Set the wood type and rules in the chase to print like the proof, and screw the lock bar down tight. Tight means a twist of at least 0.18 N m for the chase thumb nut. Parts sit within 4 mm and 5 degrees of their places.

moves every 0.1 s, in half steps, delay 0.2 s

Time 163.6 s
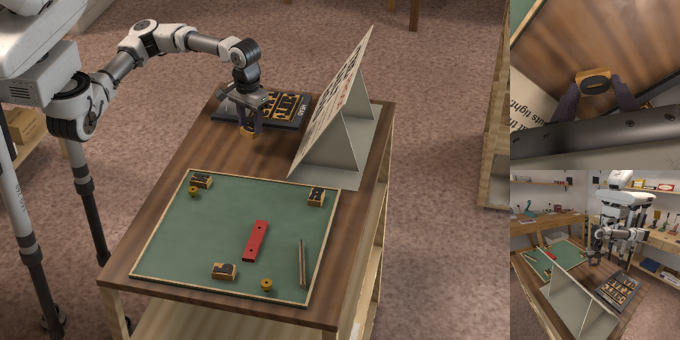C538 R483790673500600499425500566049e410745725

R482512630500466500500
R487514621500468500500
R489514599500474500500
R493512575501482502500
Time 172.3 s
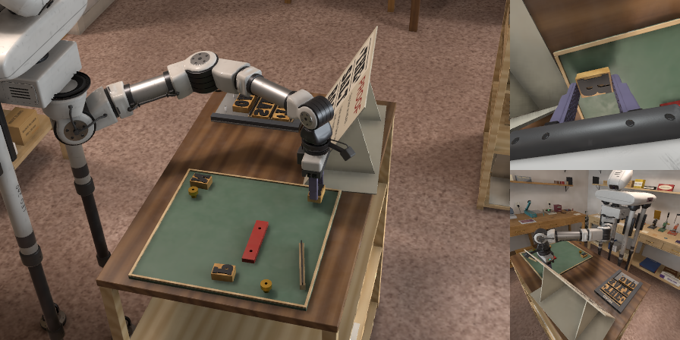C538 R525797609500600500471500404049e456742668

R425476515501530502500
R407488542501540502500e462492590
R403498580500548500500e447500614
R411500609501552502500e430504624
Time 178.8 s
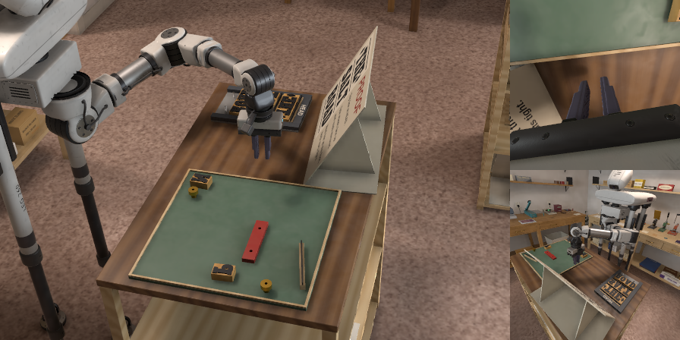C538 R491792640499600500401499517018e433744708

R536498357499492498500
R536500357499494498500
R536500357497494499500
R536500357497492499500
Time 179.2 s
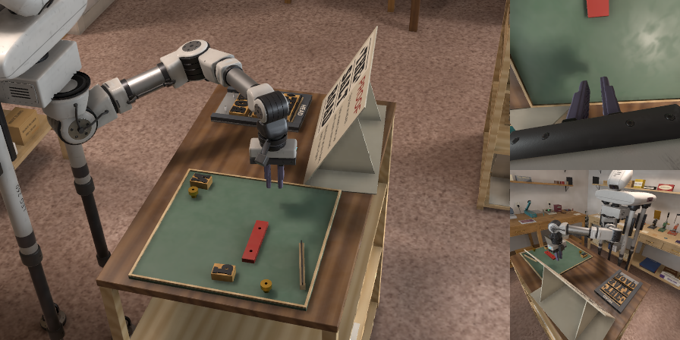C538 R500792606500600501401499510018e450742684

R534502358499492498500
R535502364499494498500
R533504374499494498500
R527504397
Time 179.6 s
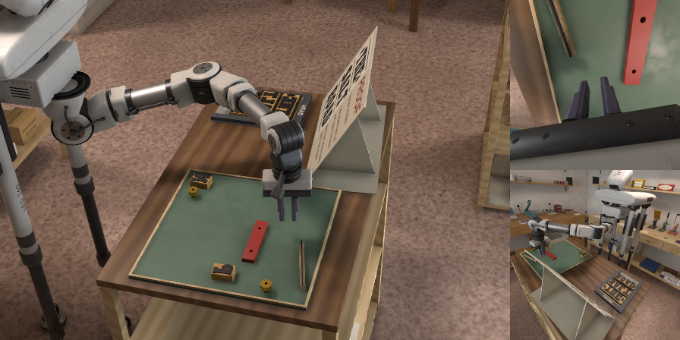C538 R508793575499600500400499505018e459742654

R521504425499498498500
R514502457499498498500
R508502480
hold
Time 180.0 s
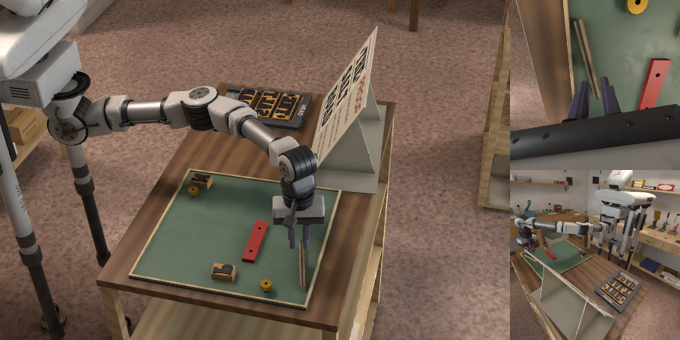C538 R513793554500600500400500502018e458743627

R504500500
R503500501
hold
hold
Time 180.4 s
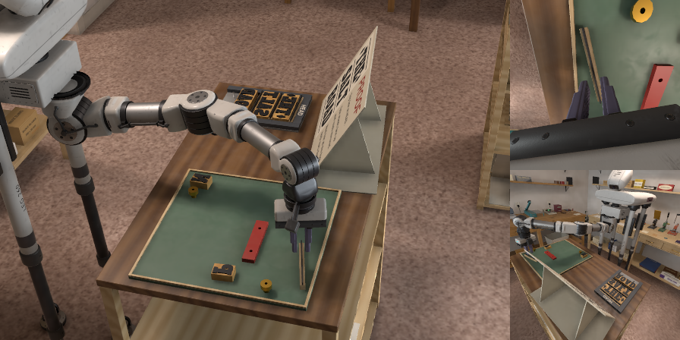C538 R513793553500600500400500502018e457744623

R500506500
R502512499
R502518499500502500500
R501524497
R501526497500502500500
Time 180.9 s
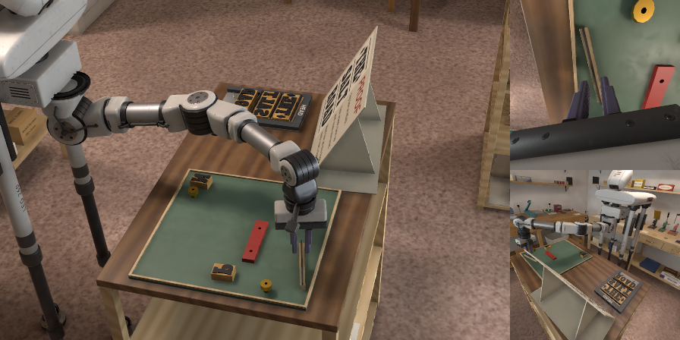C538 R514795553500600500400500502018e458744623

R502526499
R502520499
R500514500
hold
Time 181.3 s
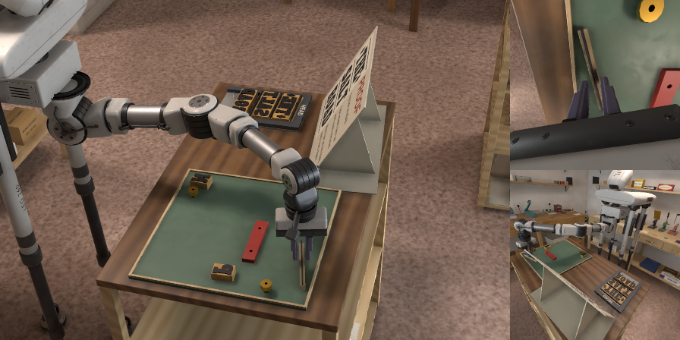C538 R514800552500600500400500503018e458747623

hold
hold
R500500500500500500482
hold
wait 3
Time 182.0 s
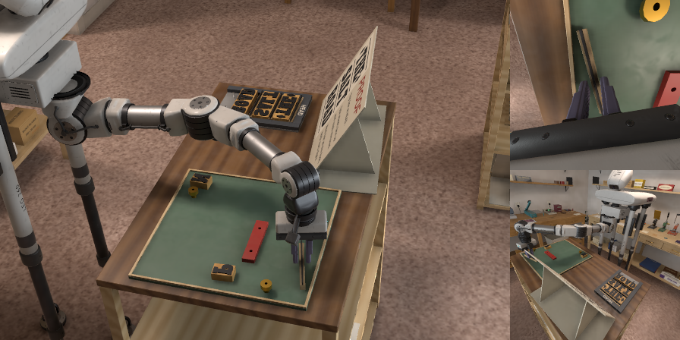C538 R514802552500600500400500503018e458748623

hold
hold
hold
R500492500
R500480500
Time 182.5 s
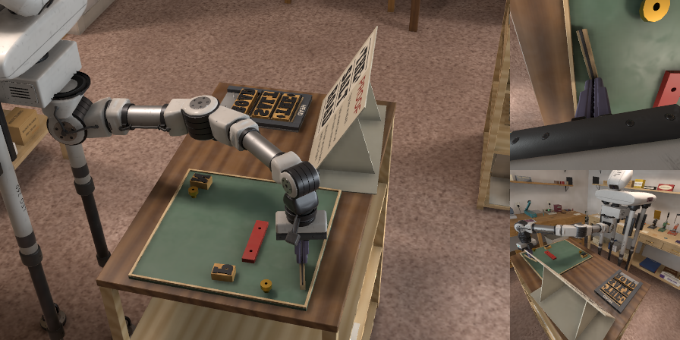C538 R514802552500600500400500503002e458748623

R501466502
R499458507
R494456523500502500500
R488462544
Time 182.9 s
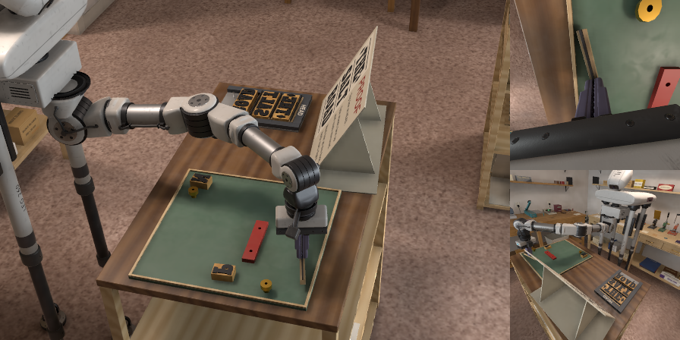C538 R514797553500600500400500503002e458746623

R482474576501504502500
R476488604501504502500
R471498624500504500500e501500645
R465500636501506502500
